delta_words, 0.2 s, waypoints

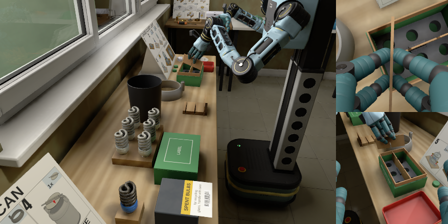R 295 354 1610, -53 31 -79, -83 0 56, 112, tips 19 -66 131, 19 66 131, -19 66 131, -19 -66 131. L 133 462 1349, -39 87 29, 58 -2 82, 0, tips 19 6 130, 19 -7 130, -19 -7 130, -19 6 131. Base. Camera 1373, 0 51 86, 100 0 0

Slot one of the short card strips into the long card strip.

R right 0t500500500i500500500m500500500r500500500 L right 2 down 7 away 49 tipnear 2 ccw 11 tipright 3 open 1t500488493i500522488m500523487r500477487
